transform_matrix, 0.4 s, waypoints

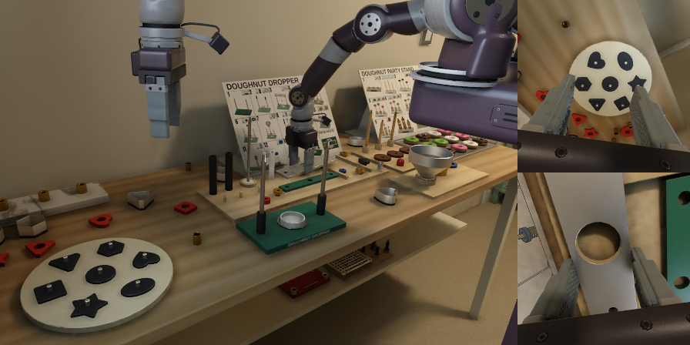R 548 -97 29, -2 -8 -100, -98 18 0, 57. L 406 480 297, 0 1 -100, -64 77 0, 61. Base. Camera -142 841 480, 63 -68 -38, -72 -69 3
right matrix: -0.174 -0.985 -0.018 0.548 -0.982 0.175 -0.077 -0.097 0.079 0.004 -0.997 0.029; gripper: 0.057
left matrix: -0.770 -0.638 0.004 0.406 -0.638 0.770 0.006 0.480 -0.007 0.002 -1.000 0.297; gripper: 0.061
base: 0.000 0.000 0.000

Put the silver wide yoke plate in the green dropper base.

right matrix: -0.179 -0.984 -0.019 0.549 -0.981 0.180 -0.078 -0.097 0.080 0.005 -0.997 0.048; gripper: 0.046
left matrix: -0.770 -0.638 0.004 0.406 -0.638 0.770 0.005 0.480 -0.007 0.001 -1.000 0.297
